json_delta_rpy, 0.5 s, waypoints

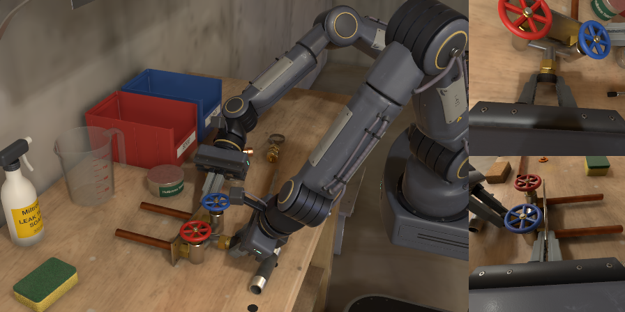R 506 351 45, 1 86 -50, 100 -1 0, 4. L 406 433 25, 60 -25 -76, 1 -95 32, 31. Camera 127 1206 706, 30 -81 -51, -94 -35 0

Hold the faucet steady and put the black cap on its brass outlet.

{"right": {"position": {"x": -0.3, "y": 0.3, "z": -0.1}, "rotation": {"roll": 0.1, "pitch": -0.2, "yaw": 0.1}, "grip": 0.00}, "left": {"position": {"x": 2.9, "y": -0.8, "z": 0.3}, "rotation": {"roll": -0.3, "pitch": -3.3, "yaw": -0.2}, "grip": 0.00}}
